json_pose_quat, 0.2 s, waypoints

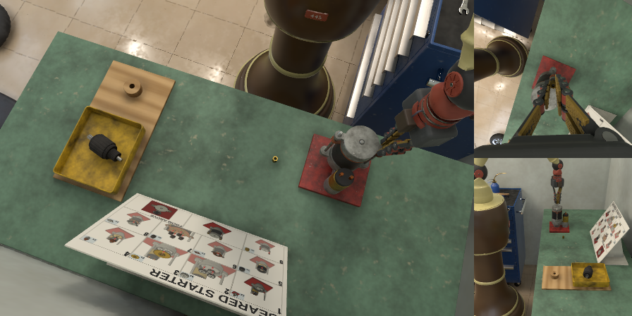R 569 203 1052, 0 0 -100, 94 33 0, 11. Base. Camera 871 -75 1741, -27 -5 -96, -23 97 1
{"arm": {"position": [0.569, 0.203, 1.052], "rotation": [0.002, 0.579, 0.816, 0.000], "gripper": 0.011}, "base": [0.000, 0.000, 0.000]}

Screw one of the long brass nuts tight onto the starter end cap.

{"arm": {"position": [0.569, 0.204, 1.052], "rotation": [0.001, 0.773, 0.635, 0.003], "gripper": 0.000}}
